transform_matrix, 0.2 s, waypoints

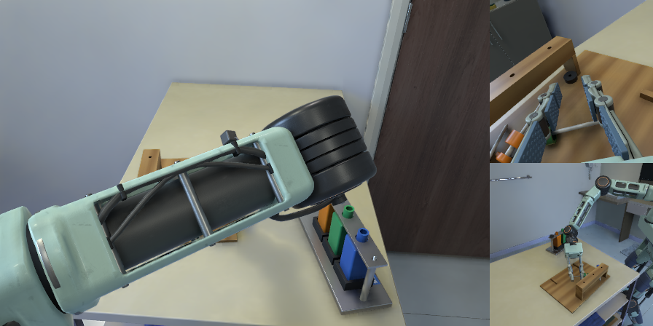R 516 353 50, -16 90 -40, 99 17 -2, 34. Base. Camera 84 -286 623, 58 58 -57, 72 -70 2
matrix: -0.053 0.986 -0.161 0.516 0.400 0.169 0.901 0.353 0.915 -0.017 -0.403 0.050; gripper: 0.034
base: 0.000 0.000 0.000

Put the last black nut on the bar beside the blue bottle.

matrix: -0.064 0.985 -0.158 0.513 0.381 0.171 0.909 0.358 0.922 -0.002 -0.386 0.047
